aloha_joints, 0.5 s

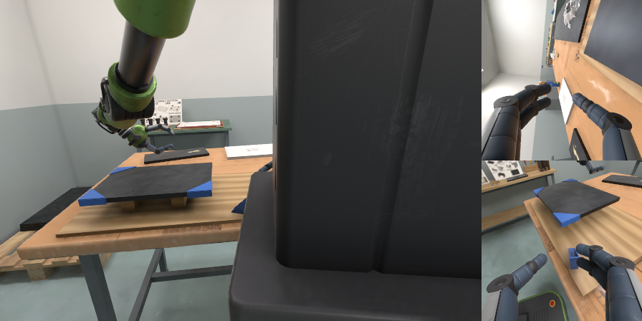R joints -28 -9 120 70 -102 42, 324 128 140, 16 83 -54, 98 -22 -4, 43, tips 0 -31 145, 12 29 147, -12 29 147. L joints 45 53 34 34 -103 -107, 623 503 172, 38 -90 -21, -15 17 -97, 31, tips 0 25 145, 12 -24 146, -12 -23 146. Torso joints 662. Base. Camera -230 114 367, 94 12 -31, 12 -99 -3
[0.789, 0.920, 0.596, 0.601, -1.802, -1.864, 0.25, 0.000, 0.025, 0.145, 0.012, -0.024, 0.146, -0.012, -0.023, 0.146, -0.489, -0.159, 2.101, 1.227, -1.786, 0.730, 0.34, 0.000, -0.031, 0.145, 0.012, 0.029, 0.147, -0.012, 0.029, 0.147, 0.662, 0.000, 0.000, 0.000]

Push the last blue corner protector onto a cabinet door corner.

[0.788, 0.920, 0.595, 0.601, -1.801, -1.864, 0.25, 0.000, 0.024, 0.145, 0.012, -0.024, 0.146, -0.012, -0.023, 0.146, -0.452, -0.151, 2.001, 1.178, -1.782, 0.616, 0.35, 0.000, -0.032, 0.145, 0.012, 0.030, 0.146, -0.012, 0.030, 0.146, 0.662, 0.000, 0.000, 0.000]
